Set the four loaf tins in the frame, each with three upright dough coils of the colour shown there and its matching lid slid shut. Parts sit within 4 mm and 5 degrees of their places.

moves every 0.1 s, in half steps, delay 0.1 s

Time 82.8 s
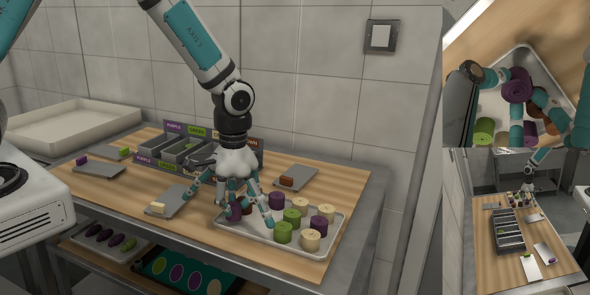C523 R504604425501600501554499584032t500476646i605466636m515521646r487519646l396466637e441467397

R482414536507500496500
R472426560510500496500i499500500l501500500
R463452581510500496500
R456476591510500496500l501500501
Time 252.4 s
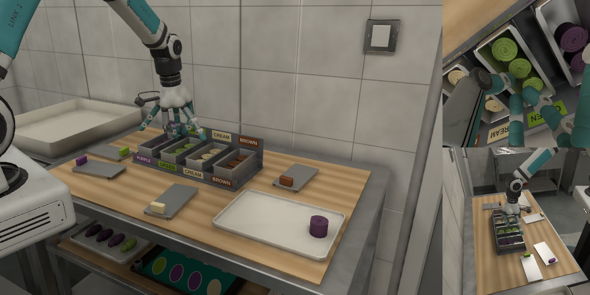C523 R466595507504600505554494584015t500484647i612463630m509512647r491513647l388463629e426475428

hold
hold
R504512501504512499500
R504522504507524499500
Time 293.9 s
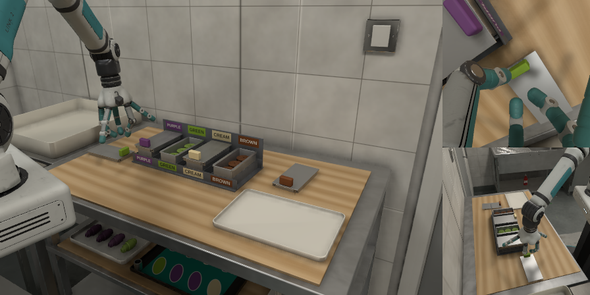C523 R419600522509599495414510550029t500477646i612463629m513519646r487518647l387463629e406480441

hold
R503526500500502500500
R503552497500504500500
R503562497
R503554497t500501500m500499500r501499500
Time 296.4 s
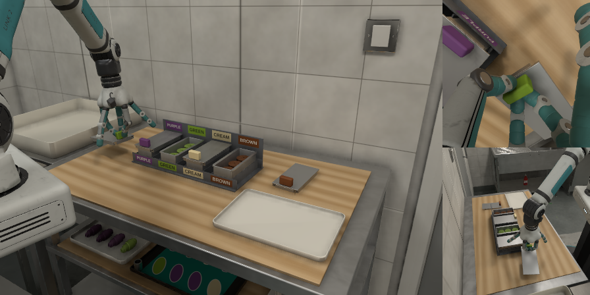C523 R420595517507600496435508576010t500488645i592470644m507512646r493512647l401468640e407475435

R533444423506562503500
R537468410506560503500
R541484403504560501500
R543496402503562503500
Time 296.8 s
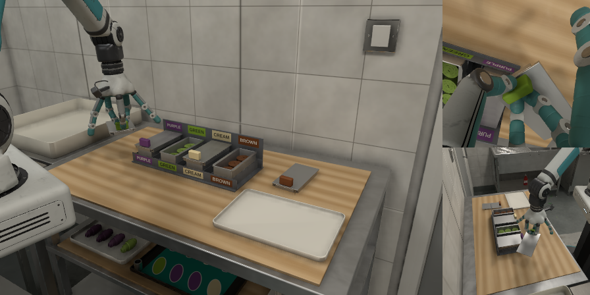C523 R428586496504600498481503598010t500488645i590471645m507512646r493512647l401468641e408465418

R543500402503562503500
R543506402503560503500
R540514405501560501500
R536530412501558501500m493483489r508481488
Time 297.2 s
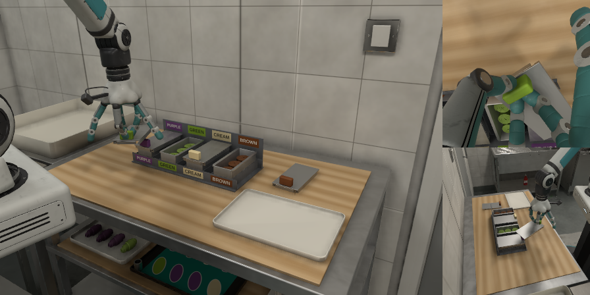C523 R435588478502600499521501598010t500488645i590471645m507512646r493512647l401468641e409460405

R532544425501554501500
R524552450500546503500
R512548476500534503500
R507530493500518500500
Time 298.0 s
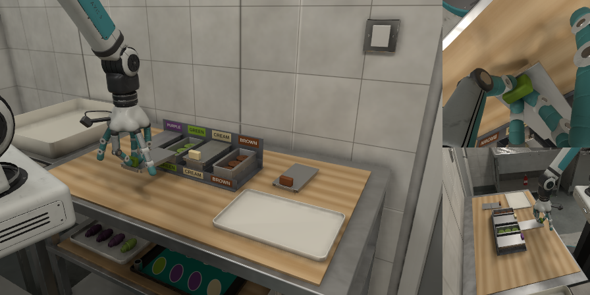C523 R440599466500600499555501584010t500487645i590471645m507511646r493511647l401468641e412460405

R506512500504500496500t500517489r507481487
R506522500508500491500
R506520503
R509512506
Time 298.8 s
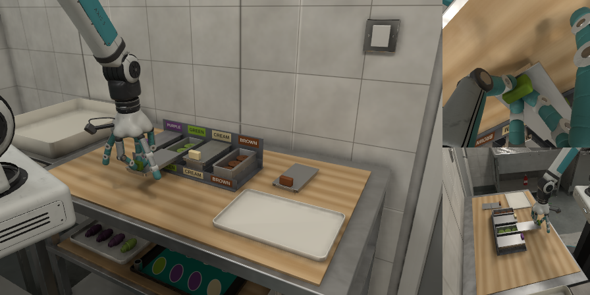C523 R443603470504600503555496584010t500487645i590471645m507511646r493511646l401468641e414462409

R513502515
Rm494483489r506481488
hold
hold
R516500518501500499500
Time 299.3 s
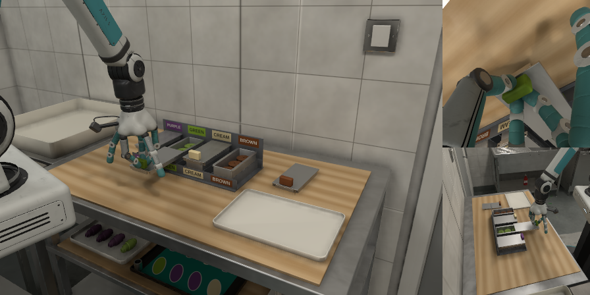C523 R444603472504600503555496584010t500487645i590471645m507511645r493511646l401468641e415462410

R530500541
R543500562
R549500573
R550500574
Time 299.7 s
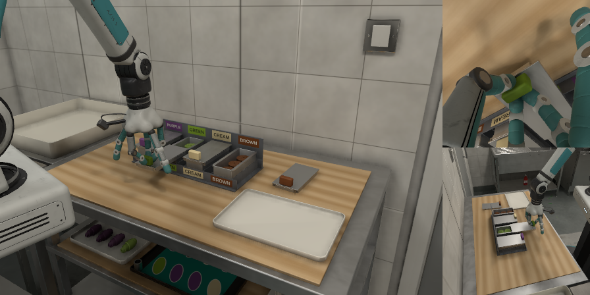C523 R449603480504600502555496584010t500486646i590471645m508510645r493510646l401468641e419466418

R549500570503500500500m495485490r505483489
R542500560
R534500548
R526500534
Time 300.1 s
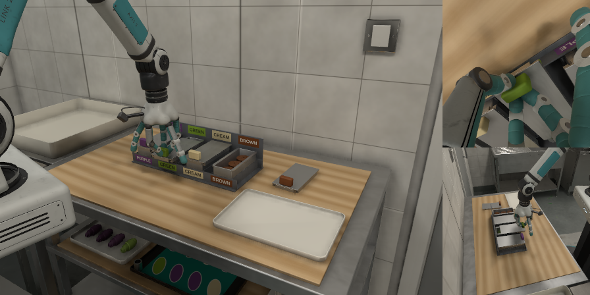C523 R458603493503600503555496584010t500485646i590471645m508510645r493509646l401468641e423472425

R519500524
R511500514
Rt500515491m496489493r505488492
R506500503t500505498m499496498r501495498
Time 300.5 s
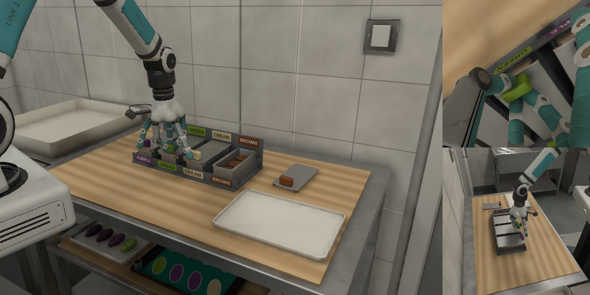C523 R460603496503600503555496584010t500485646i590471645m508509645r493509646l401468641e424473426

Rt500500499m500501500r500501500
Rt500500499
R504502501t500500499m501501500r499501500
Rm501501500r499501500
Rt500499500m502503500r498503500
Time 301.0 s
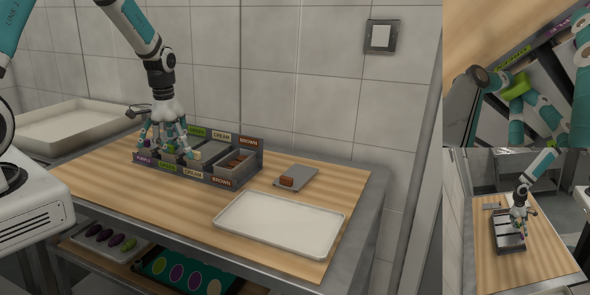C523 R460603497504600503555495584014t500482646i590471645m508511645r492511646l401468641e424473426

Rt500495500i508498496m504506501r495507500l496498497
Rt500494500i513496492m504506501l494498496
Rt500494500i516495490m503505501
Rt500499500i513496491l492497493
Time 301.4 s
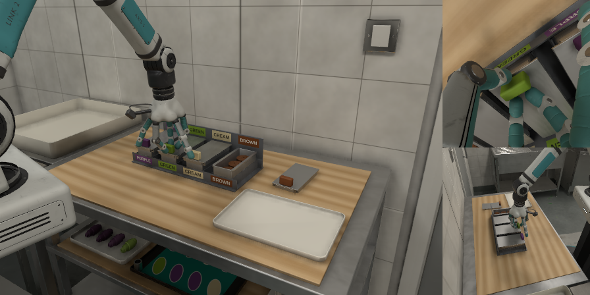C523 R460603497504600504555495584028t500476646i602467638m512517646r488517646l397467638e424473426

R501492499i510497492
R503470500i506498495m501501500r499501500l494498495
R513450496l495499496
R534436488501500504500i503499497
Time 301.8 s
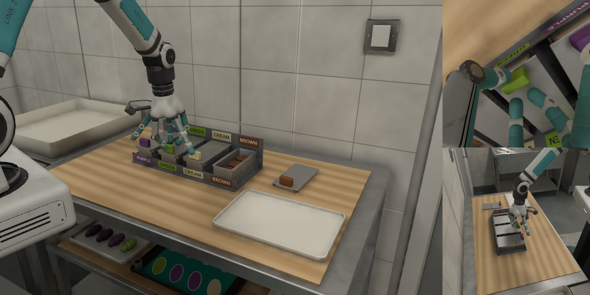C523 R461597496504600504555495584029t500477646i611464631m513518646r487518646l392465634e423470423

R559440477501502507500l496499496
R585460468501502507500l496499496
R601480462501502507500
R606494461503502508500
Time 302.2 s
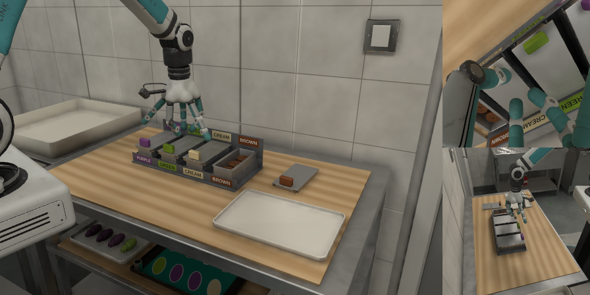C523 R477587490499600505556496583030t500477646i613463629m513518646r487518646l390465632e428469418

R607500459504502507500
R607502459503502506500
R606502461503502506500
R606502461501502507500
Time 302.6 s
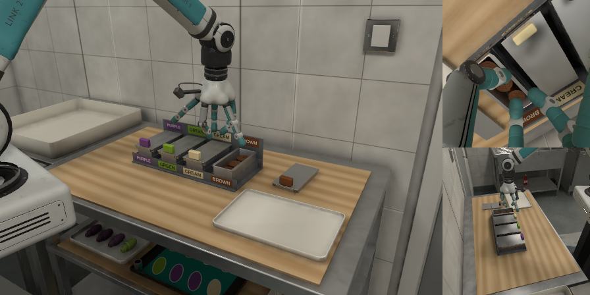C523 R499587481494599508557497582030t500477646i613463629m513518646r487518646l390465632e439474416

R607502459501502507500
R607502459503502506500
R606506461503502506500
R606510461503500506500
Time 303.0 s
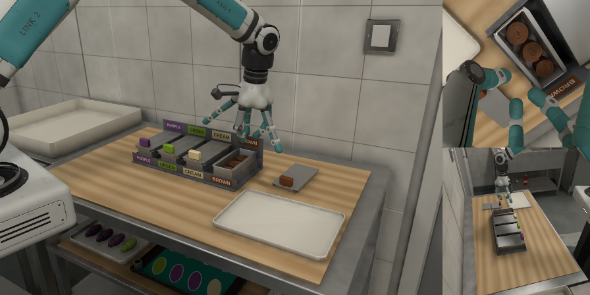C523 R521587473489599510558498581030t500477646i613463629m513518646r487518646l390465632e453482415

R601522462503500506500
R590540465503502506500
R570554474501502504500
R542558485501502504500
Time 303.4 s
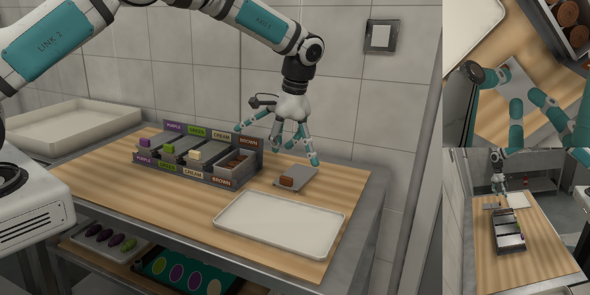C523 R539594465484598512559500581030t500477646i613463629m513518646r487518646l390465632e466496414

R520546494
R507524499
hold
R503502500
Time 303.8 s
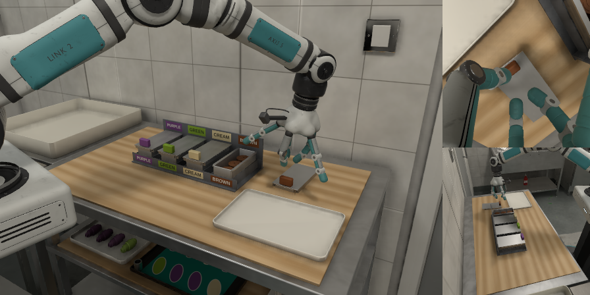C523 R541600464483598512559500580030t500477646i613463629m513518646r487518646l390465632e469500414

hold
R503514500
R501538499
R501556499
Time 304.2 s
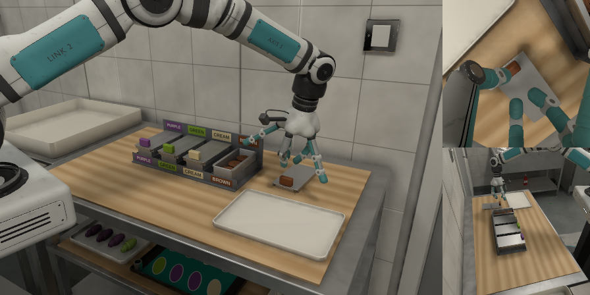C523 R541603464483598512559500580030t500477646i613463629m513518646r487518646l390465632e470502414

R503560500
R503550500t500502500m499498500r501498500
R503540500t500504500m497497500r503497500
R503524500t500504500m497497500
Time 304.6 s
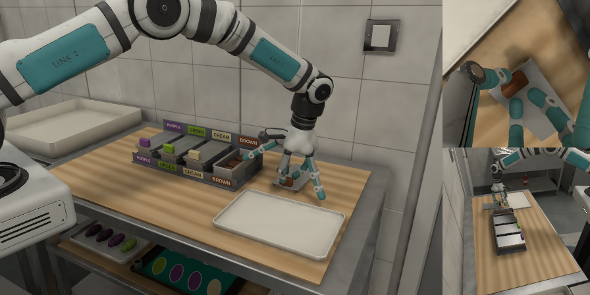C523 R541614464483598512559500580026t500479646i613463629m513517646r487517646l390465632e472507415

R503512500t500504500m497496500r503496500
Rt500504500m497496500r502496500
Rt500504500m497496500r502496500
Rt500504500m497496500r503496500
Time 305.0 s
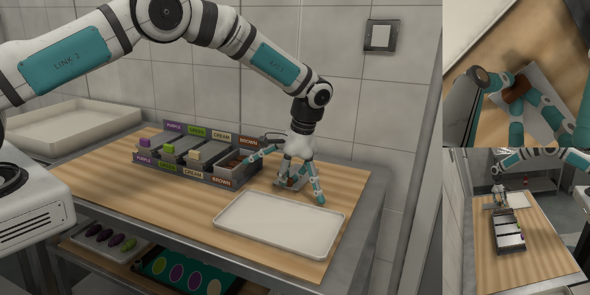C523 R541615464483598512559500580015t500484646i613463629m509513647r491513647l390465632e472507415

Rt500504500m497496500r503496500
Rt500502499m499498499r502498499
Rt500510494i496501503m495492494r505492494l499499499
Rt500518488i494502505m491486489r509487489l502500502
Rt500520486i494502505m490485488r510485488l505501504
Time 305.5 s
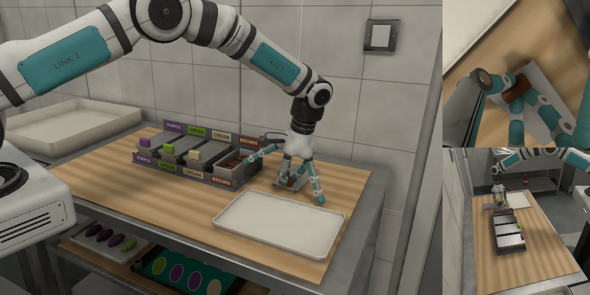C523 R541615464483598512559500580011t500486646i610464631m507511646r492511646l390464632e472507415

Rt500519487i494502505r509486490l507502506
R503492500t500519488i494502505l506502505
R503472500i494502504m491485490l506502504
R496448499500498500500i494502504r509485490
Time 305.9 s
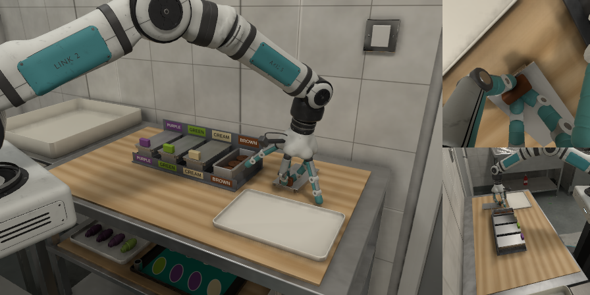C523 R541613464483598512559500580010t500487645i603466637m506511646r493511646l397466638e472506415

R483428492i494502504m492484489l503501502
R459426482503498500500i493502504l505502503
R433440471i493502504r509484489l505502503
R413462463501498499500i493502504
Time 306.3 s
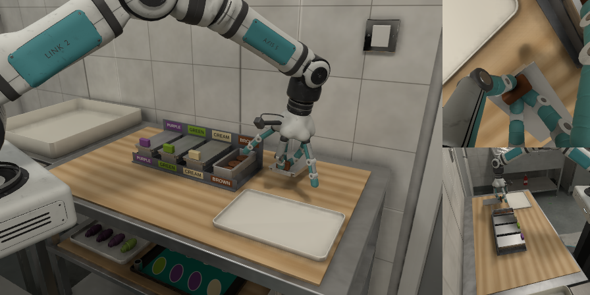C523 R535599462484598513558499581010t500487645i596469642m506511646r493511646l403468641e463490411

R405482460i495502503l504501502
R403494459501498501500
R403500459501496501500m492483489l503501502
R402502457
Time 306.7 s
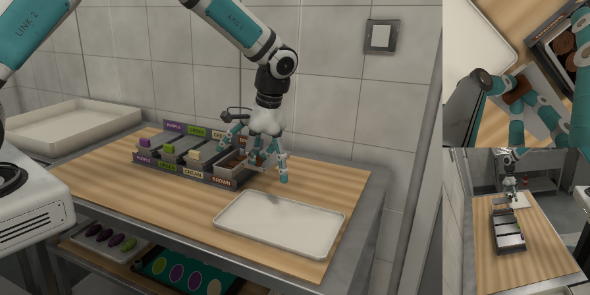C523 R514595453485598514557497582010t500487645i590471645m506511646r493511646l407470644e449475405

R401502459
R403504459501498501500
R408506460i499500500r508484489l499500499
R419512466500498500500
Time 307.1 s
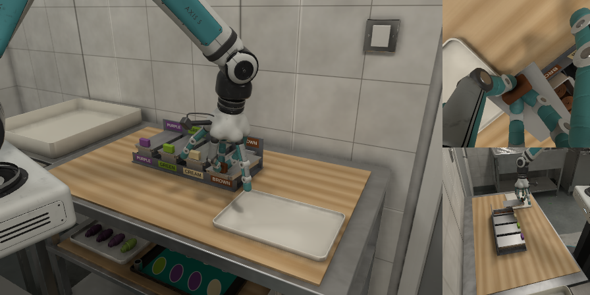C523 R492596445485598515556496583010t500487645i590471645m506511646r493511646l408470645e435465399

R439518474500498500500
R463520483m493483489l502500501
R487512493
hold
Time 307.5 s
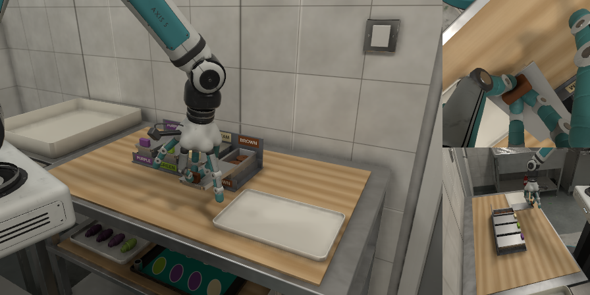C523 R480599440485598515555496583010t500487645i589471645m506511646r493511646l408470644e431463397

hold
hold
hold
R503514500507500499500
R503524500513498498500
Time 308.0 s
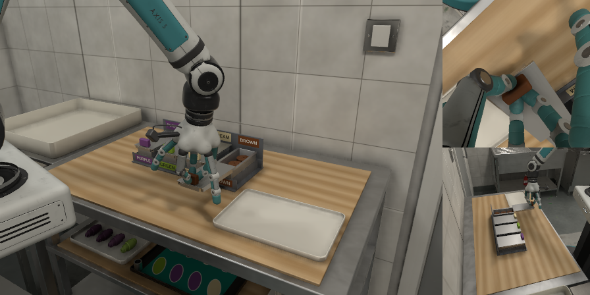C523 R480599440485598515555495583010t500487645i589471645m506511646r493511646l410470645e431463397

R504522501m494482489
R510512507506500500500
R511506514503500500500
R514504517
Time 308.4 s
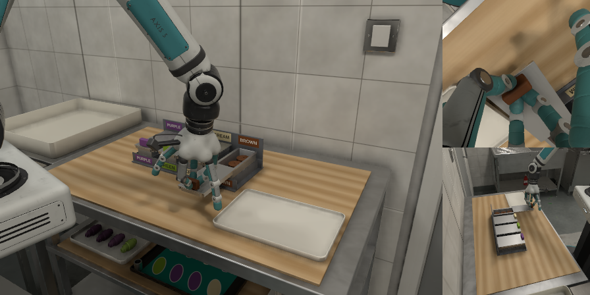C523 R481603441485597521555490583010t500487645i589471645m507511646r493511646l410470645e434464397

R517502522
R517502522
R511502514
Rm494482488r507483488
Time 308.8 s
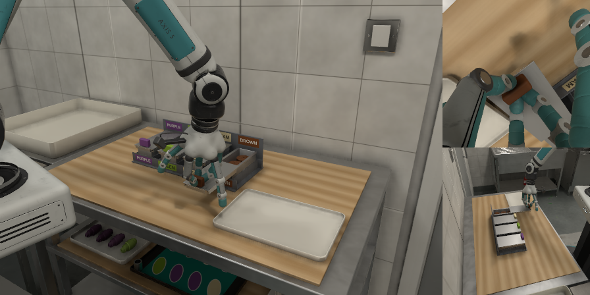C523 R483603445485597521554490583010t500487645i589471645m507511646r493511646l410470645e436466400

R504500501
hold
hold
hold
R516500518
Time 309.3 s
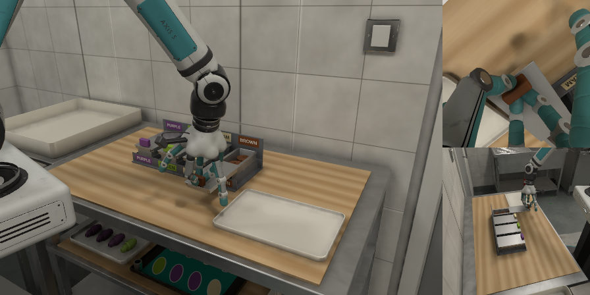C523 R484603446485597521554490583010t500487645i589471645m507511646r493510646l410470645e436466400

R529500539
R543500562t500519488m494483489r507485490
R550502574
R552502576
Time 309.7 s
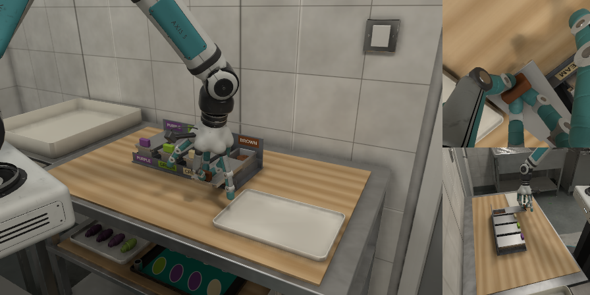C523 R490603456485597520554491583009t500485646i589471645m507509645r493509645l410470645e441470405

R550500572
R543500562
R536502549
R527502535m495484490r506486491
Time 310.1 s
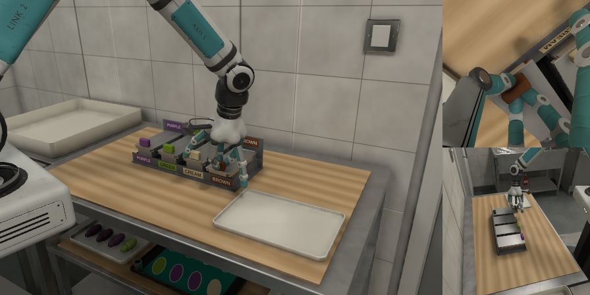C523 R498603468485597520554491584009t500485646i589471645m507509645r493509645l410470645e446476411

R519502524
R511502514
Rt500516491m495488492r504489493
R506502503t500505497m499496498r501496498
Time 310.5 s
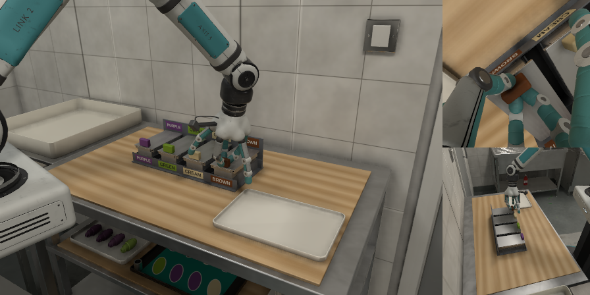C523 R500603471485597520554491583011t500484646i589471645m507510646r492510646l410470645e447477413

R504502501t500499500m501500500r500501500
Rm501500500
Rm501501500r499501500
Rt500500499
Rt500498499m502503500r498502500
Rt500494499i508497496m505506500r496506500l492498496
Rt500493500i515495491m505507501r496506501l487496492
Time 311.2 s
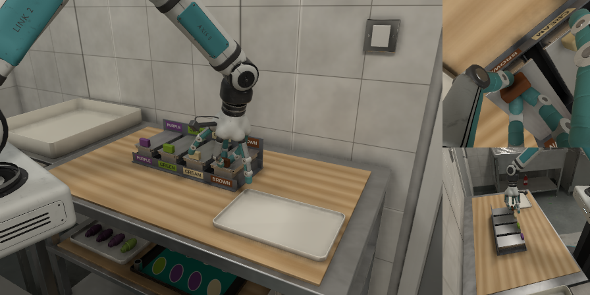C523 R500603471485597521554490583016t500481646i589471645m509512646r491512645l410470645e447477413

Rt500496501i516495490r496505501l487496492
R504494499i514496490m502504501r497504501l489497492
R504478499t500497500i510497493m503505500r496506500l491497493
R503458500t500493500i507498494m505507500r495508500l493498494
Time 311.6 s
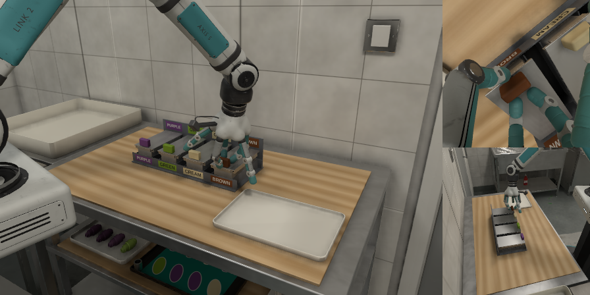C523 R500602471486597521554490583030t500475647i607465634m513518647r487518646l394466636e446476412

R503442500t500490500m506508500r494509500l493498493
R503428500t500489500i502499498m507509500r493509500l496499496
R501418499t500489500m507510500r493509500l497499497
R500414497t500489500m507510500r493510500l498499498
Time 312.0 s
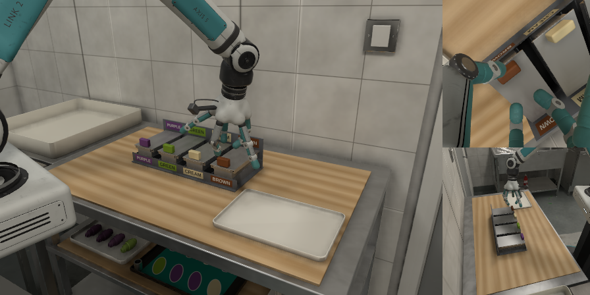C523 R500588471486597521554490583054t500464647i612464630m520528647r480528646l391465632e440470408

R500418494t500493500
R497436489l496499496
R491460480
R490482479
